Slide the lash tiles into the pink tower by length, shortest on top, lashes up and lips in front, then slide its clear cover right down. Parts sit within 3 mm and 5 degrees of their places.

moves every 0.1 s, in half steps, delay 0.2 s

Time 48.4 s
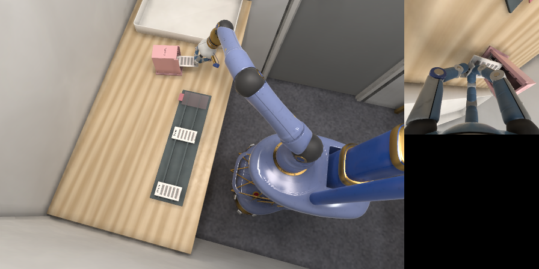C571 R487756435453588506412452505004t500484646i506504646m494504647e532674355

R456500504
R456498504
R458498504
R460500503m507496496
R476500504t500505498i497498497m503498497
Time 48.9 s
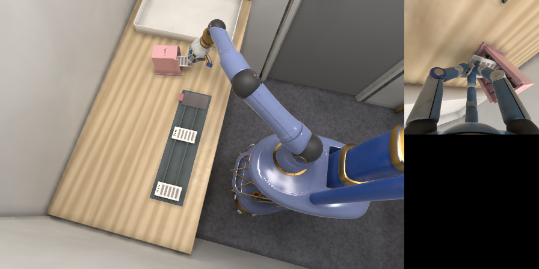C571 R477755436453588506412453505004t500484646i506504646m494504647e530680357

R492498502t500501499i504502499m496502499
Rt500498500i509505500m491505500
hold
Ri507504501m492504501
R500498500500500502500i503502501m496502501
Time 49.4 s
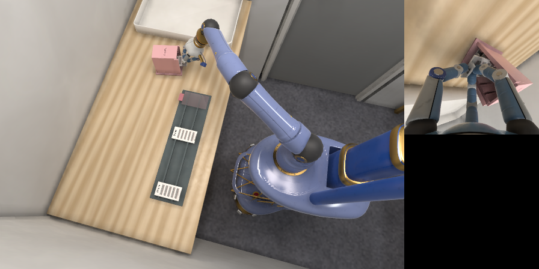C571 R473755436453588506412452505013t500483646i511507646m489507646e529682357

R504490499501500512500m499501500
R510482500500500525500t500503500i498499500m503498500
R524484496499498531500t500505500i496497500m505497500
R536496496499498529500t500505500i495497500
R536510496499500523500t500505500i495497500m505497500
